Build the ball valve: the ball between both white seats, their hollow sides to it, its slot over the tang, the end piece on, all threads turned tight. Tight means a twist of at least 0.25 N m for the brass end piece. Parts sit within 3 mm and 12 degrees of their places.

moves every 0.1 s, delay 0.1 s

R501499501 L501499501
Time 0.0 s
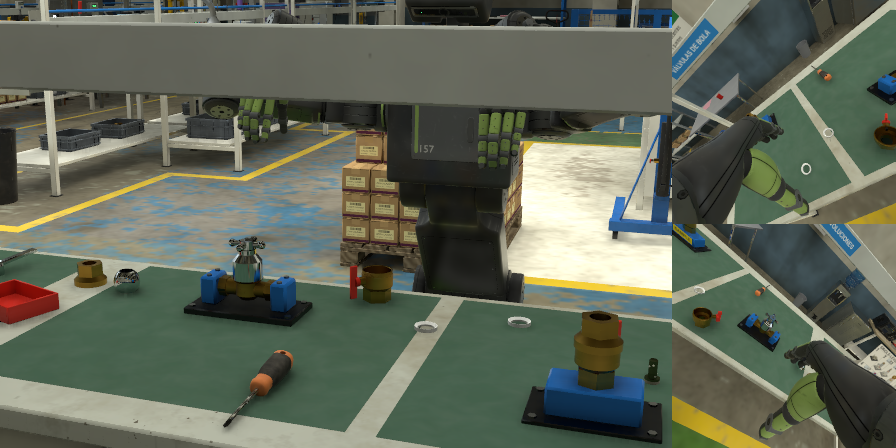C514 R469563697500600500469500405096t515488623i521606624m504606625r487607622l472604602e436552773 L565563627500600500530500595096t515512623i521394624m504394625r487393622l472396602e642539675

B504498500
B513493500
B526487500
B537482500
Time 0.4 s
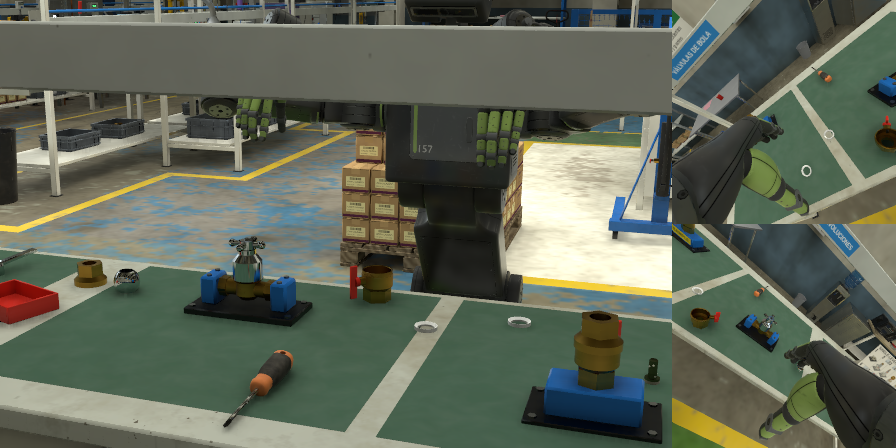C514 R467562695500600499469499405096t515488623i521606624m504606625r487607622l472604602e434552771 L564562625500600500530500595096t515512623i521394624m504394625r487393622l472396602e640539673

B545478500
B548476500
B546477499
B539480499
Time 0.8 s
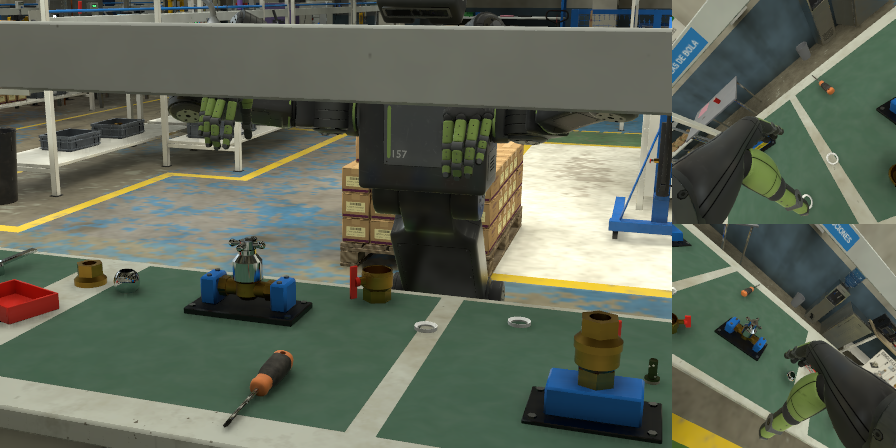C514 R450563677500600500469500405096t515488623i521606624m504606625r487607622l472604602e420552756 L546563608501600501530499595096t515512623i521394624m504394625r487393622l472396602e625539658

B530485500
B518491500
hold
hold
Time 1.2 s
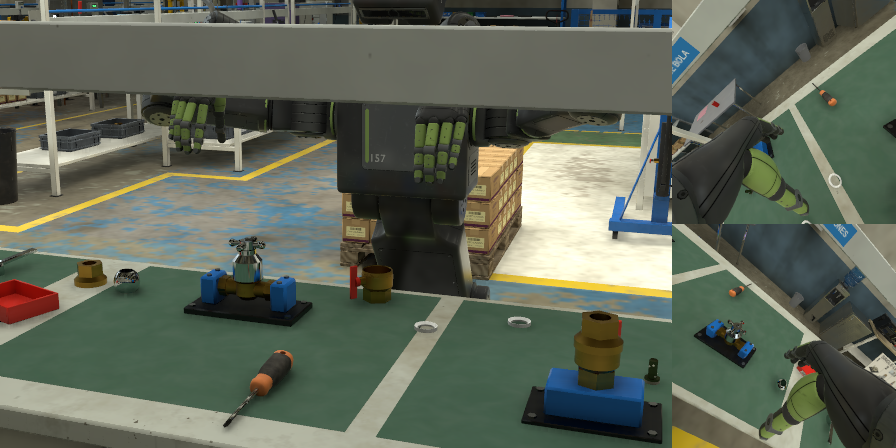C514 R441563668500600500469500405096t515488623i521606624m504606625r487607622l472604602e409552745 L537563599501600500531499595096t515512623i521394624m504394625r487393622l472396602e615539648

hold
hold
hold
hold
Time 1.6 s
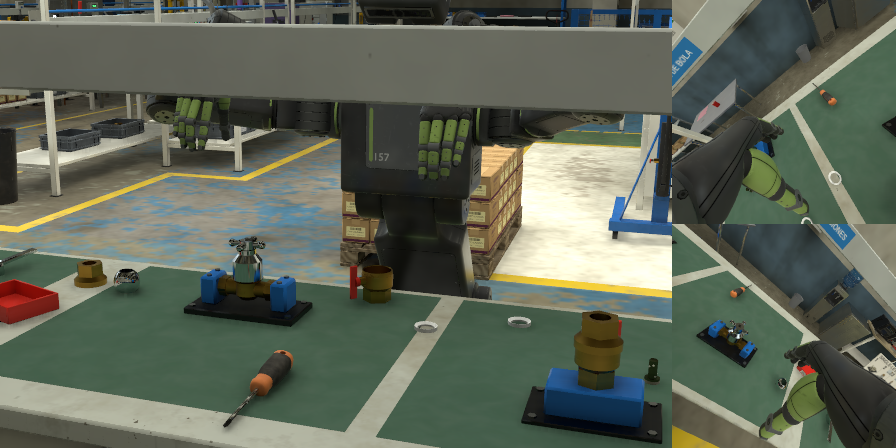C514 R442562670500600500469500405096t515488623i521606624m504606625r487607622l472604602e409552745 L539562600500600500531500595096t515512623i521394624m504394625r487393622l472396602e615539648

hold
hold
hold
hold
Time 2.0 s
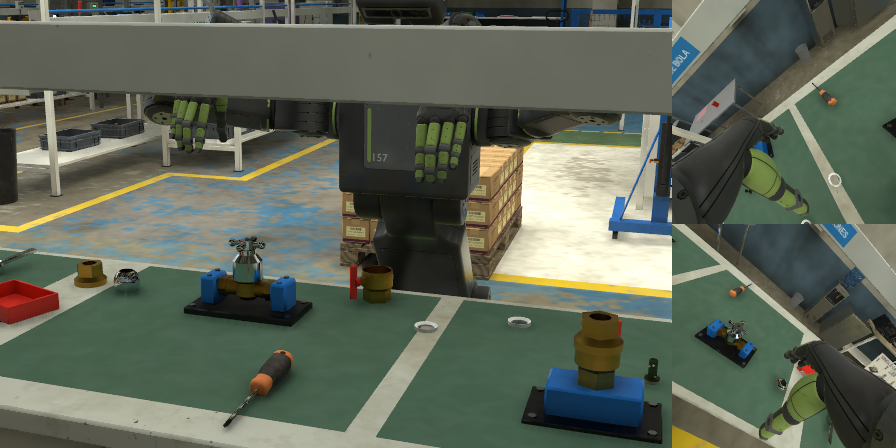C514 R442563669500600500469500405096t515488623i521606624m504606625r487607622l472604602e409552745 L538563599501600500531499595096t515512623i521394624m504394625r487393622l472396602e615539647

hold
Li499500500m500510500r500504501
Li497500500m500534493r500524499l501512505
Li495500500m501555471r501558481l505543504
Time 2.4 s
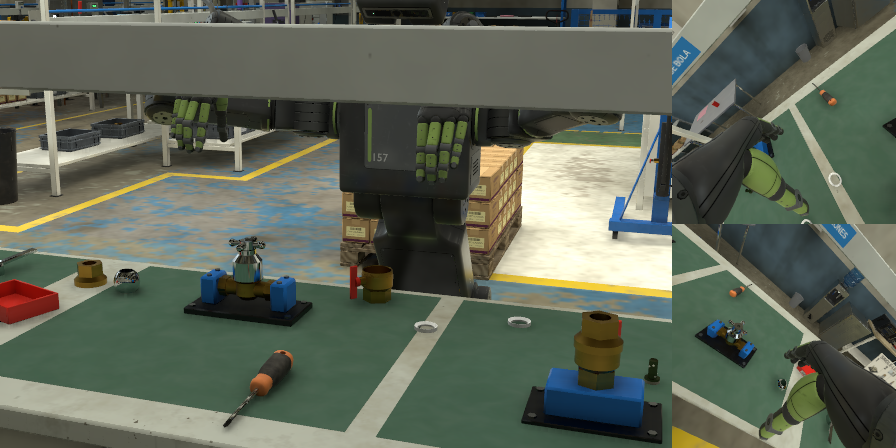C514 R442563669500600500469500405096t515488623i521606624m504606625r487607622l472604602e409552745 L538563599501600500531500595096t515512623i521394624m504400625r487396622l472396602e615539647

Li495500500m502549457r502559455l507563480
Lm502527462r502538451l505550456
Lm501508480r502511468l503522458
Lm500502492
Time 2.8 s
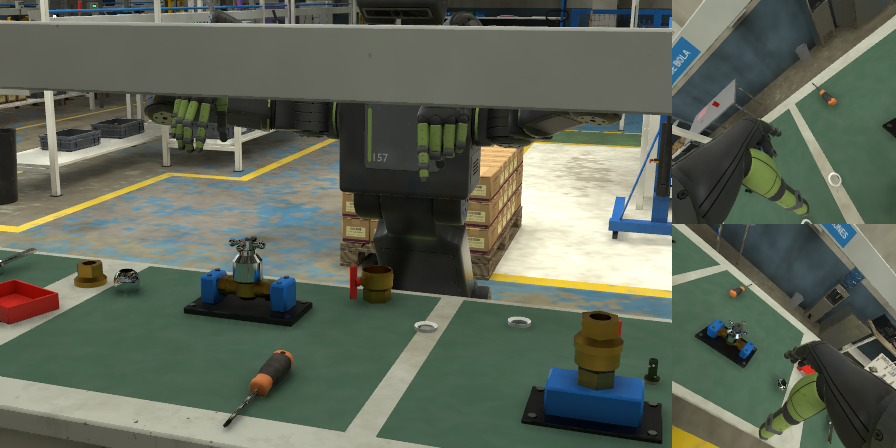C514 R442563669500600500469500405096t515488623i521606624m504606625r487607622l472604602e409552745 L538563600501600500531500595072t515512623i515395624m506456582r489460576l478463575e615539647

Lm500500495l500498493
Lm500500496r500500498l500499497
Lr500499495l500499497
hold
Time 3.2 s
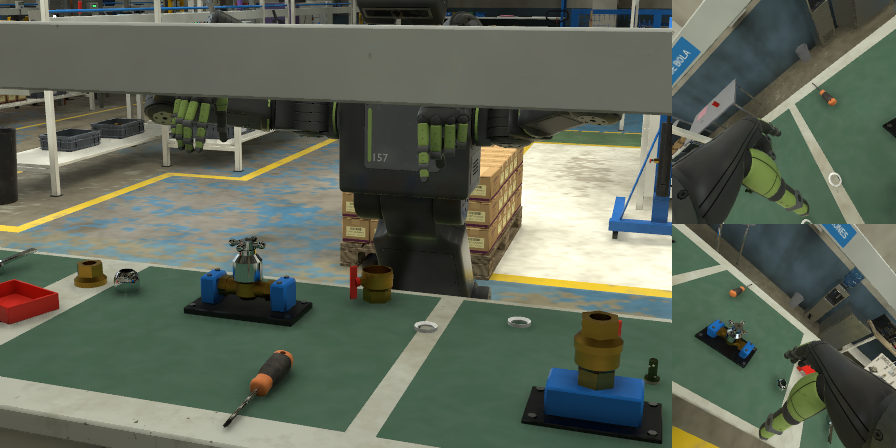C514 R442563669500600500469500405096t515488623i521606624m504606625r487607622l472604602e409552745 L538563599501600500531500595072t515512623i515395624m506456575r490460570l479461561e615539647

Lr500500498
hold
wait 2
R486501500500505500500 L510513503500497500500t500497501i500506501r500500499
R468504499500511500500 L521528504500493500500t500488501i500517498
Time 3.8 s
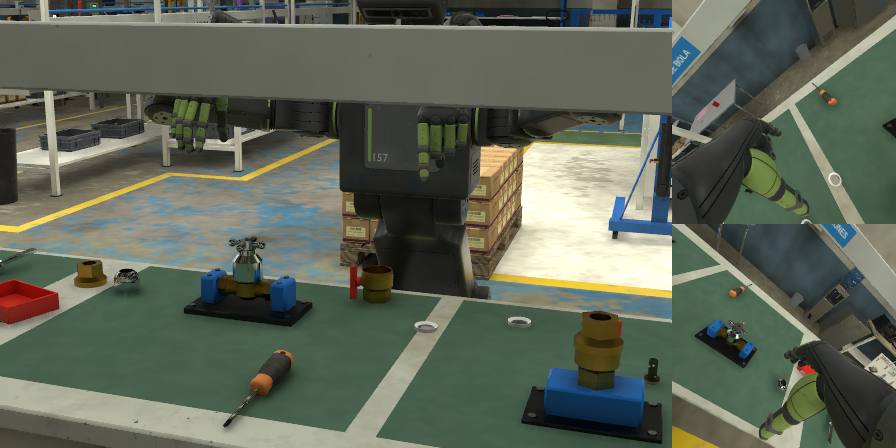C514 R441563669500600500468500405096t515488623i521606624m504606625r487607622l472604602e409552745 L538563600500600500530500595071t515512623i515395624m506457575r490460567l479461560e615539647

R454506499500517500500 L530540506500490500500i500517497
R445506499500520500500 L535547507500488500500t500488500i500515489
R441507499500521500500 L537551507500487500500t500491496i501511485e532522511
R441507499500521501500 L537552507500487500500t500489489i500504492e528520512
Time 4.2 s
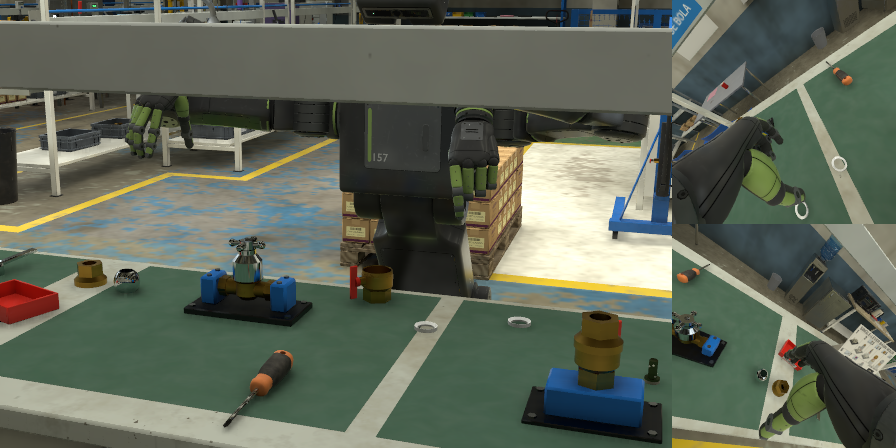C514 R419566668501600500445501417096t515488623i521606624m504606625r487607622l472604602e408555750 L552582602501600500514500599046t515498624i515417617m506457575r490460566l479461560e626548650

R440507499500521501500 L538552507500487500500t500488483i500503493e528521514
R439507498499522501500 L538552507500487500500t501487494i501506498m500500499l500500499
R440508498500522501500 L536551507500487500500t499502501i500501497l500501500
R440508498500521501500 L532549506500487500500t500500496i500499499
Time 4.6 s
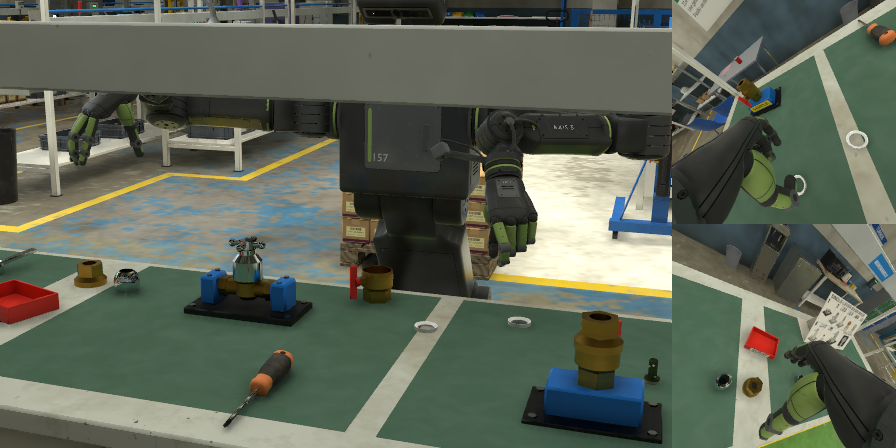C514 R392570667501600500421501439096t515488623i521606624m504606625r487607622l472604602e408556751 L568605605500600500494500600028t516483612i516424608m506457574r490460566l479461559e638557656

R440507497500521501500 L523542504500489500500
R441506497500521501500 L514532503500492500500
R451505498499518501500 L507519502500496500500
R462504499499514502500 L503510501500498500500
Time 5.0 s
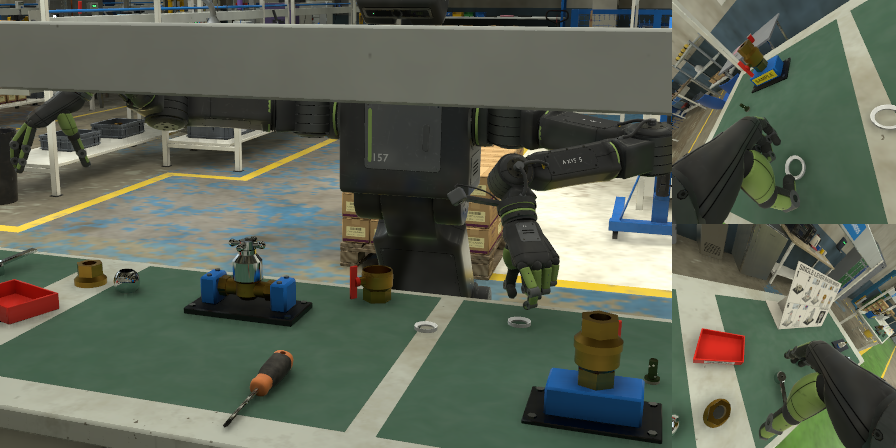C514 R366573665501600501406502467096t515488623i521606624m504606625r487607622l472604602e409556742 L576622607500600500480500598030t516484607i516422607m506457574r490460566l478461560e643565660

R476501500500509502500
R487499500500505501500 L501500501
hold
R500498499
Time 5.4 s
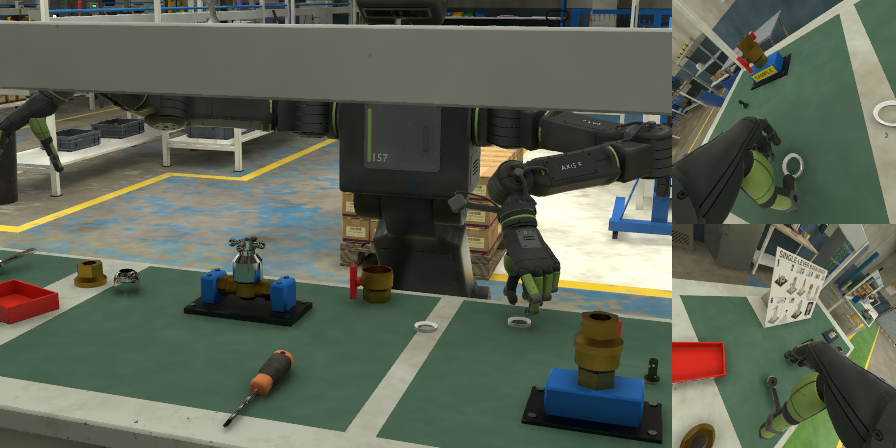C514 R356575665501600500402501478096t515488623i521606624m504606625r487607622l472604602e410555736 L577624607500600500479500598030t516484607i516422607m506457574r490460566l478461560e643566660

hold
hold
R501499501
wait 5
R502497501 L502499501
hold
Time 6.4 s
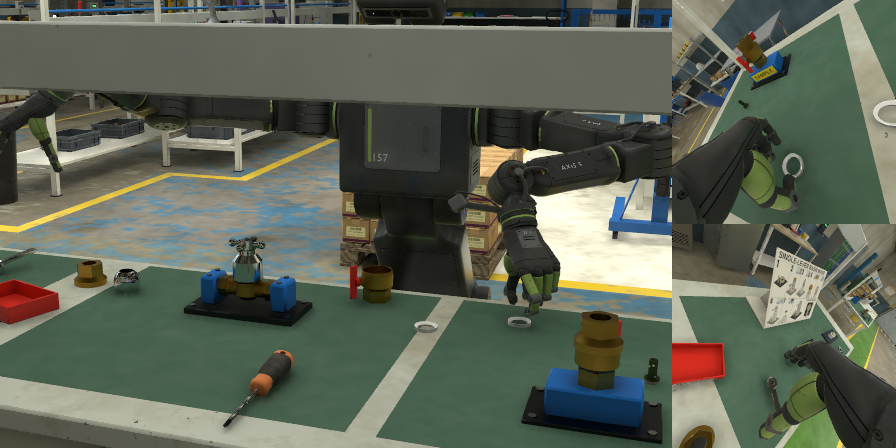C514 R356575665500600500402500478096t515488623i521606624m504606625r487607622l472604602e410555735 L577624607500600500479500598030t516484607i516422607m506457574r490460566l478461560e643566660

hold
L501499501
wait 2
L501501501
R502498501 L501503502
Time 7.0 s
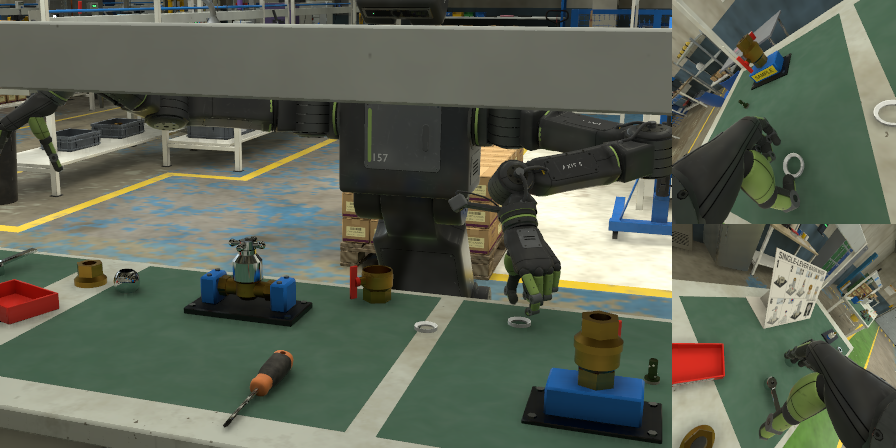C514 R356574665500600500402500478096t515488623i521606624m504606625r487607622l472604602e410554735 L577624607500600500479500598030t516484607i516422607m506457574r490460566l478461560e643566660

L501504502m500500501e499498499
L501503501
L501503501
L501504502
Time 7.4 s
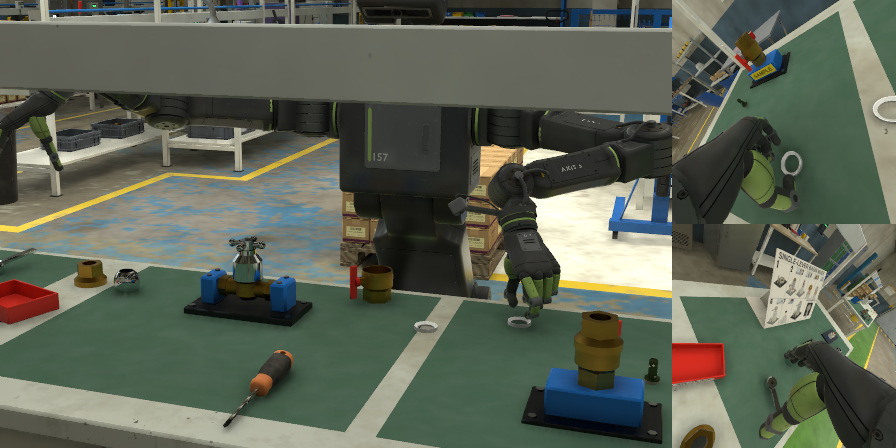C514 R356574665500600500402500478096t515488623i521606624m504606625r487607622l472604602e410554735 L577626607500600500479500598030t516484607i516422607m506457574r490460566l478461560e643565660

L501503502
L501503501
L501504501
L501505501
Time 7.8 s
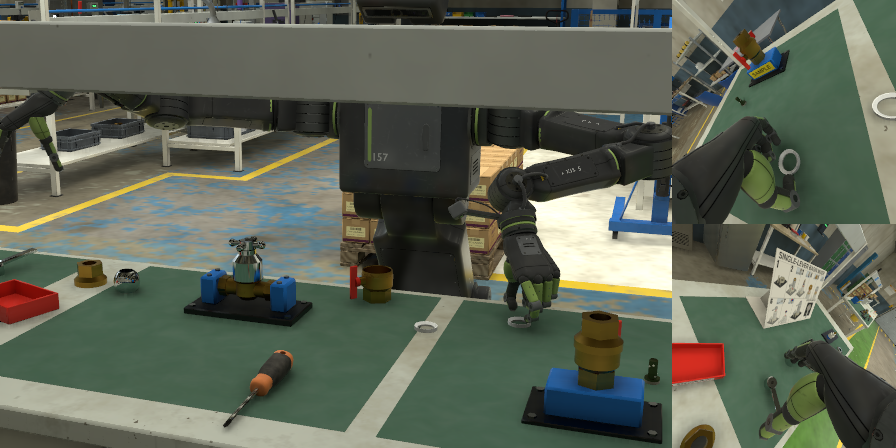C514 R356574665500600500402500478096t515488623i521606624m504606625r487607622l472604602e410554736 L577628607500600500479500598030t516484607i516422607m506457575r490460566l478461560e643566660

L500505501
L500505501
L501505500
L501505500
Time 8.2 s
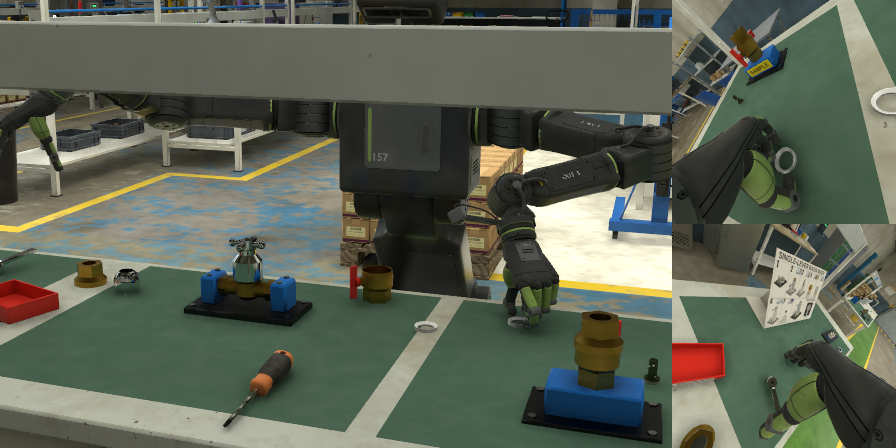C514 R356574665500600500402500478096t515488623i521606624m504606625r487607622l472604602e410554736 L577630608500600500479500598030t516484607i516422607m506457575r490460566l478461560e643567660

L501504501
L502499501
L502499500
hold
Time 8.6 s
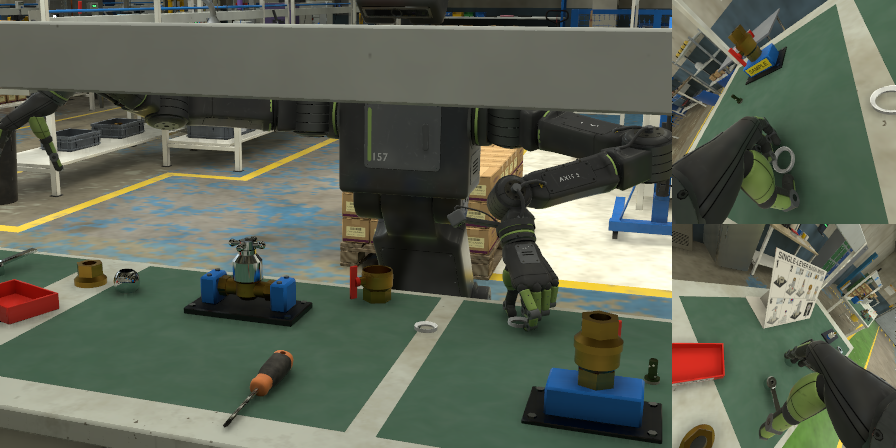C514 R356574665500600500402500478096t515488623i521606624m504606625r487607622l472604602e410554735 L577631608500600500479500598030t516484607i516422607m506457575r490460566l478461560e643567660

hold
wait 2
Lt501495499i501505500
hold
Li501505500
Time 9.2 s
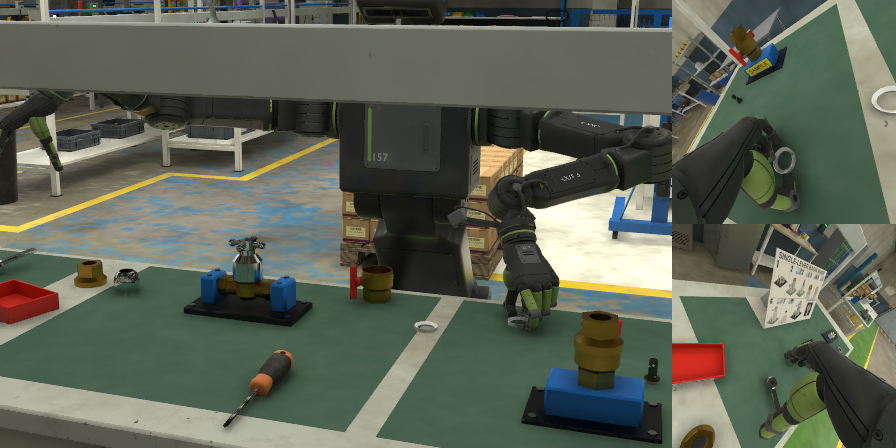C514 R356574665500600500402500478096t515488623i521606624m504606625r487607622l472604602e410554735 L577631607500600500479500598029t516483607i516423607m506457575r490460566l478461560e643567660

Lt500497500i500505500
Li500505500
Lt500498500i500505500
Lt500501500i500501500m500500499
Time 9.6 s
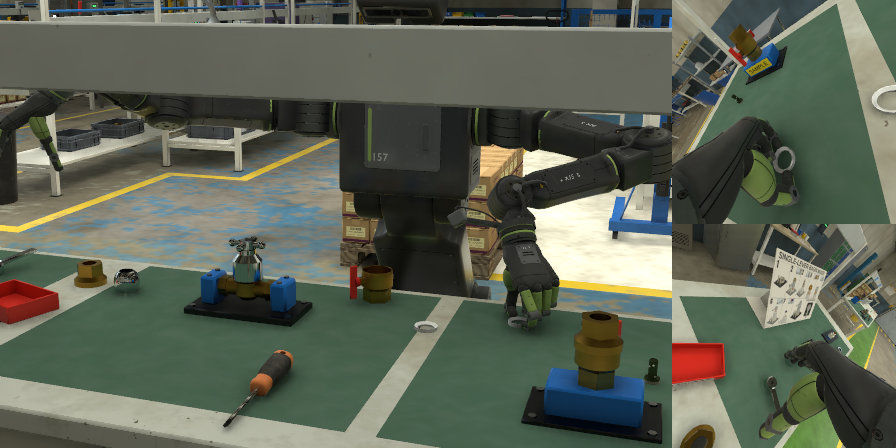C514 R356574665500600500402500478096t515488623i521606624m504606625r487607622l472604602e410554736 L577631607500600500479500598021t516479606i517429608m506457575r490460566l478461560e643567660

L501500501t500498500i500502499m500500497r500499498l501499498
Lt500498499r500500497
L501501501t501495499i501504499m500500497r500500497l501500497
Lm500500497r500500497l500500497
Lm500500497r500500497
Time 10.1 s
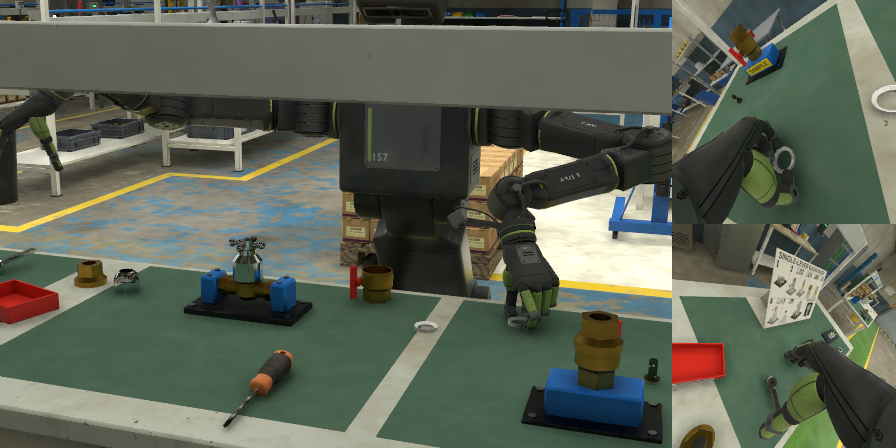C514 R356574665500600500402500478096t515488623i521606624m504606625r487607622l472604602e410554736 L577631608500600500479500598020t517478606i517430607m506456571r490460563l479461557e643568660

Li500505499m500500497r500500497l500500498
Lm500500497r500500497l500499498
hold
Lm500500497r500499498l500499498
hold
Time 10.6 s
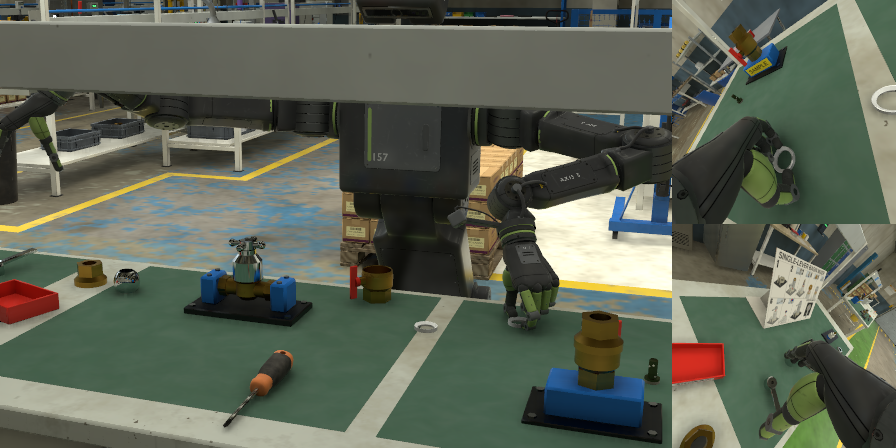C514 R356574665500600500402500478096t515488623i521606624m504606625r487607622l472604602e410554735 L577631608500600500479500598019t517478606i517430607m506456566r490460559l479460553e643568660

hold
L499494502t499497499m500499499r499498499l500499499
L495486504
L483477509500502500500
L470474517500504500500
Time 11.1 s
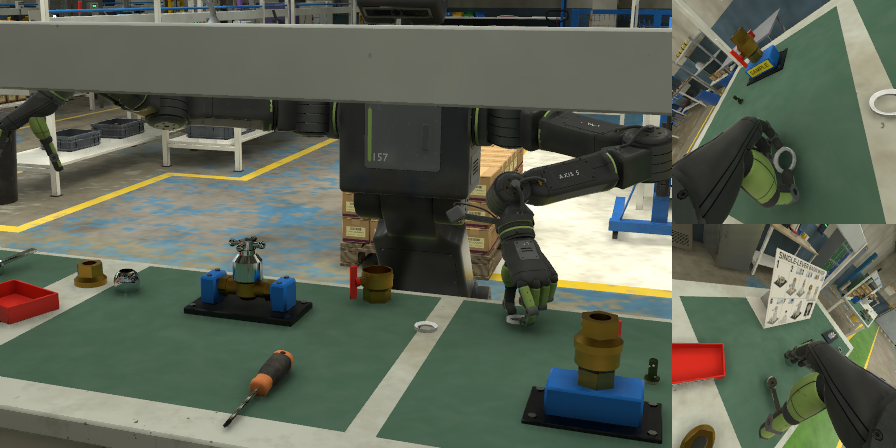C514 R356574665500600500402500478096t515488623i521606624m504606625r487607622l472604602e410554735 L576628608500600500479500598020t517478607i517430608m506456564r490458557l478459552e642567660

L458474523500505500500
L451476527500506500500e463493477
L448477529500506500500e457489476
L447478530501506500500
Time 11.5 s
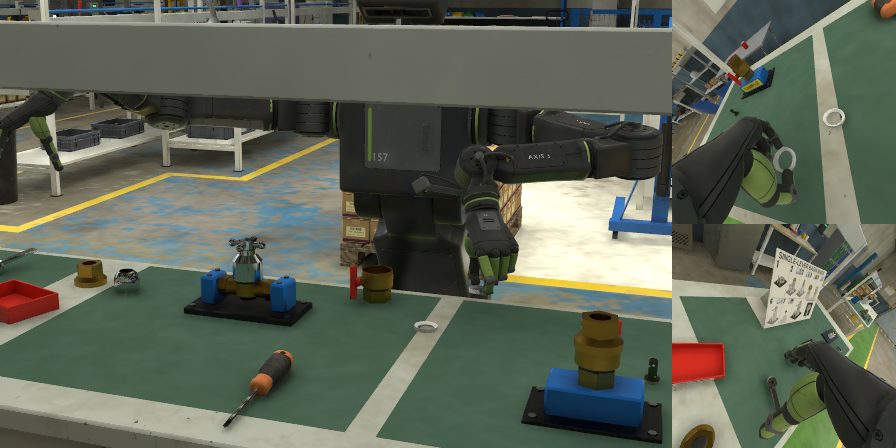C514 R356574665500600500402500478096t515488623i521606624m504606625r487607622l472604602e410554736 L558617617500600500486500599020t517478607i517430608m506455564r490458557l478458552e632564652

L448479529501506500500
L448480528500506500500
L450486528500507500500e447493489
L455493526500507501500e451494494
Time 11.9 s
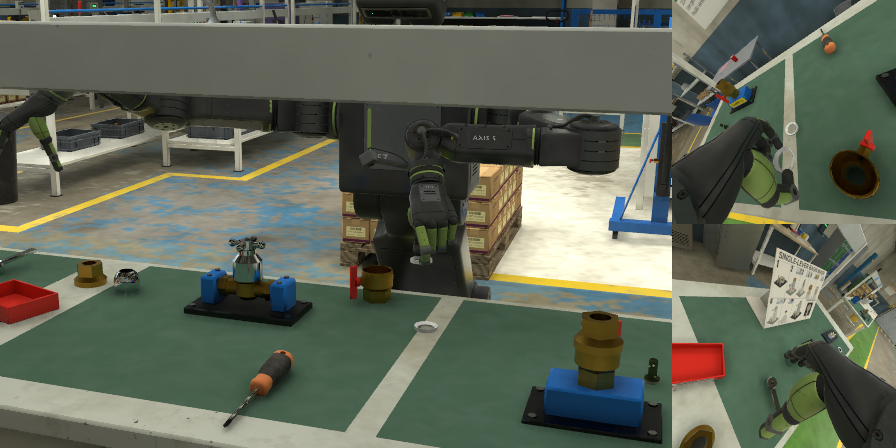C514 R356574665500600500402500478096t515488623i521606624m504606625r487607622l472604602e410554735 L534609629501600500495500600020t517478607i517430608m506455564r490458557l478458552e610561643

L469503518500505501500
L483511511501503500500
L493510505500502501500
L498506502
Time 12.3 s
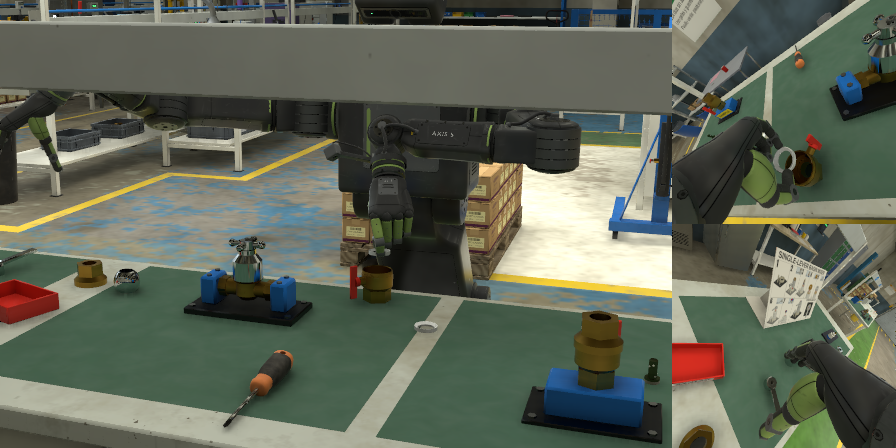C514 R356574665500600500402500478096t515488623i521606624m504606625r487607622l472604602e410554736 L519609637501600500503500600020t517478607i517430608m506455564r490458557l478459552e595561641

L501503501
L501501501
hold
hold
